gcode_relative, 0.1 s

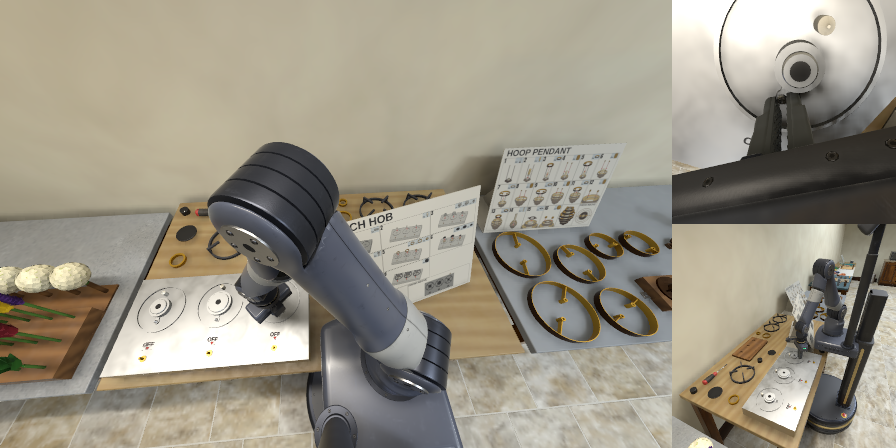R 219 308 79, 0 0 -100, 68 -73 0, 9. Base. Camera 14 149 778, 59 -5 -81, -9 -100 0

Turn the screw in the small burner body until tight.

G91 G1 X-0.7 Y1.7 Z0.7 A0.1 B0.0 C-12.4 S8.3
